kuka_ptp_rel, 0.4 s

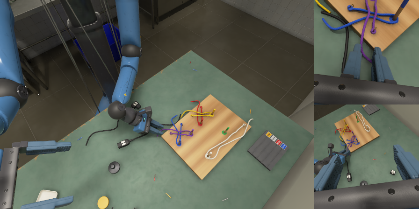R joints 7 57 71 61 -112 122, 691 -103 416, 8 81 -58, 100 -10 0, 94. L joints -29 10 83 -49 -90 -95, 538 157 29, 39 64 -65, 85 -52 0, 22. Torso joints 728. Base. Camera 811 56 762, -48 17 -86, 38 92 -3

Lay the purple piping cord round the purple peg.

R: PTP_REL {A1 -0.06, A2 0.01, A3 -0.01, A4 -0.05, A5 0.02, A6 0.02}
L: PTP_REL {A1 0.41, A2 -0.19, A3 0.43, A4 0.58, A5 0.13, A6 -0.40}
